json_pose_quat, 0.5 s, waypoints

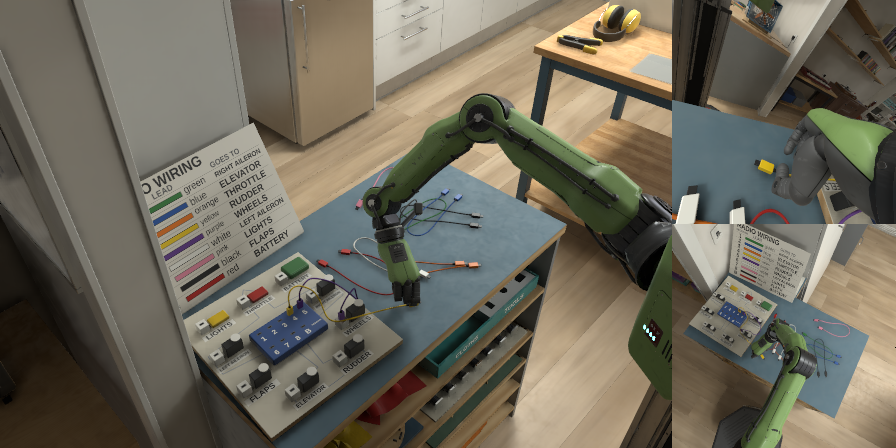R 408 -385 909, -2 12 -99, -2 99 12, 7, tips 17 31 107, 18 63 108, 6 44 75, -10 40 66. Base. Camera 740 488 1941, -15 -74 -66, -97 24 -4
{"arm": {"position": [0.408, -0.385, 0.909], "rotation": [0.008, 0.008, -0.998, -0.062], "gripper": 0.007, "thumb": [0.017, 0.031, 0.107], "index": [0.018, 0.063, 0.108], "middle": [0.006, 0.044, 0.075], "ring": [-0.010, 0.040, 0.066]}, "base": [0.000, 0.000, 0.000]}

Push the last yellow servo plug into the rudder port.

{"arm": {"position": [0.399, -0.387, 0.881], "rotation": [0.002, 0.015, -0.999, -0.045], "gripper": 0.008}}
